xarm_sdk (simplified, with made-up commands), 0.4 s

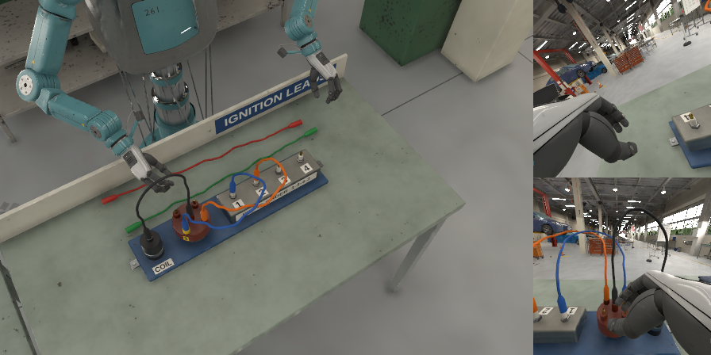R 555 -242 185, 34 58 -74, 92 -36 15, 25, tips 15 26 125, 21 66 126, 4 67 125. L 558 296 214, 27 -12 -95, -92 -32 -22, 30, tips 15 -25 125, 22 -69 126, 4 -69 125. Base. Camera 1339 -439 1390, -45 30 -84, 54 84 2
right.set_servo_cartesian([554.5, -241.7, 185.3, 168.6, -40.9, 76.4])
right.set_gripper_position(224)
right.move_thumb(15.1, 26.4, 124.7)
right.move_index(20.9, 66.4, 125.8)
right.move_middle(4.0, 67.1, 125.3)
left.set_servo_cartesian([558.3, 296.3, 214.3, -167.0, -11.5, -73.2])
left.set_gripper_position(265)
left.move_thumb(14.9, -24.5, 124.5)
left.move_index(21.6, -69.4, 125.8)
left.move_middle(3.8, -69.5, 125.2)
base.move(0.0, 0.0, 0.0)

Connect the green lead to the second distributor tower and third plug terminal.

right.set_servo_cartesian([550.1, -291.2, 175.5, 167.1, -24.1, 80.9])
right.move_thumb(15.2, 26.4, 124.7)
right.move_index(20.9, 66.3, 125.9)
right.move_middle(4.1, 67.2, 125.3)
left.set_servo_cartesian([548.7, 300.4, 197.4, -169.5, -1.9, -78.5])
left.set_gripper_position(267)
left.move_thumb(15.1, -23.9, 124.5)
left.move_index(21.5, -69.5, 125.8)
left.move_middle(3.9, -69.6, 125.2)
